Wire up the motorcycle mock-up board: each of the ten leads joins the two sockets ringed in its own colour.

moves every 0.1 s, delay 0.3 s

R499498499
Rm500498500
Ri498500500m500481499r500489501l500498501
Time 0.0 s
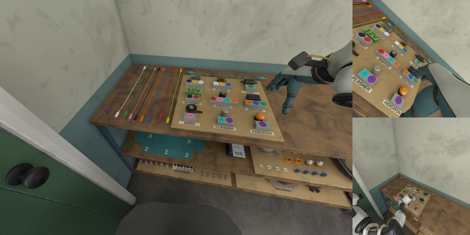C549 R582576334500600500506500600096t515488623i521606624m504606625r487607622l472604602e603497237 E504544

Ri496500500m500456485r500458494l502476507
Ri495500500m502446462r502437467l506446496
Rm502461457r503451448l507440468
Ri498500500m502484471r502479458l505464455
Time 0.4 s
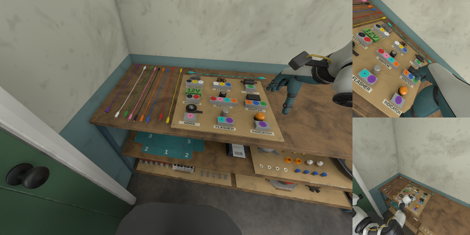C549 R582576334500600500506500600085t515488623i518605624m504570616r487575619l473587608e603497237 E504544

Rl501490466
Rm500499494l500501485
Rm500500495r500500498
Rr500500498l500501497
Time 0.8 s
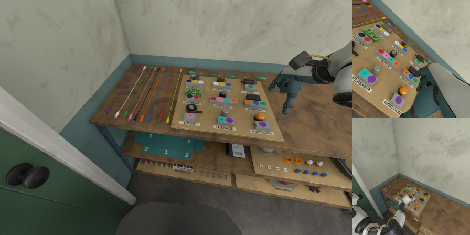C549 R582576334500600500506500600072t515488623i515605624m506544579r490539571l479538566e603497237 E504544

R501496501501500500500r500500498
R504493503502501499500r500500498
R509489505504501499500
R513486506505502498500r500501499l501500500
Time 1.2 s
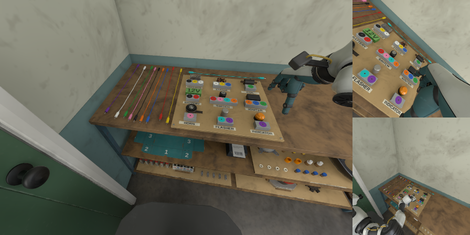C549 R583575335500600500506500600072t515488623i515606624m506544574r490539568l478539560e603497237 E504544

R518482507506502498500r500501499
R522479508508503498500
R527477509509504497500
R532476509509505497500
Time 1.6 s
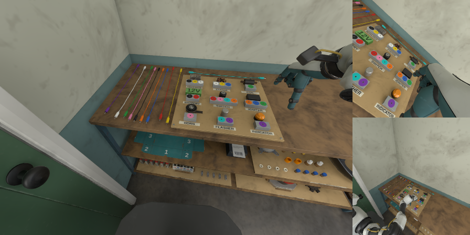C549 R589570338502600507509493599072t515488623i515606624m506544574r490540567l479539560e606500234 E504544

R536473508510506497500
R540473506510507497500
R545474504510508497500
R548476501510510497500
